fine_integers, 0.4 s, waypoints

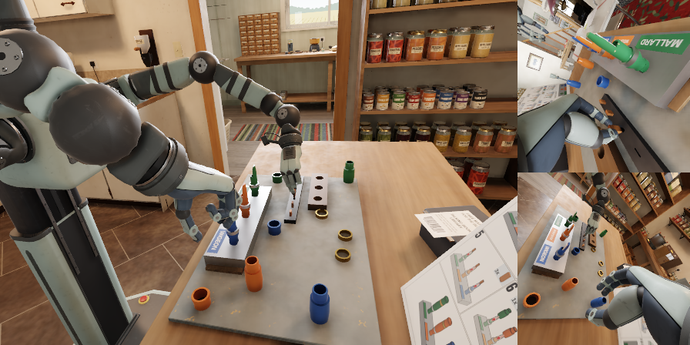R 563 -271 218, -2 1 -100, 58 81 0, 31, tips 12 18 104, 20 61 105, 5 62 105, -9 34 55. L 630 121 53, 21 0 -98, 1 100 0, 1, tips 12 -29 105, 13 -48 106, 5 -37 57, -8 -34 51. Base. Camera 717 -565 460, -23 86 -45, 97 22 -8
56320,-27055,21821,-9500,-29737,-146,3121,1223,1770,10423,2001,6127,10487,541,6175,10487,-854,3389,5550,62987,12099,5330,168,29313,-5,90,1220,-2899,10491,1322,-4808,10617,528,-3690,5689,-825,-3395,5060,0,0,0

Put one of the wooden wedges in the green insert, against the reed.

56257,-27068,21851,-9502,-29743,-142,3128,1236,1746,10425,1998,6054,10489,538,6181,10483,-853,3389,5560,61740,11940,14160,171,29304,-4,0,1324,-3600,10291,1421,-4034,10410,526,-3687,5635,-825,-3494,4979,9,-1,1
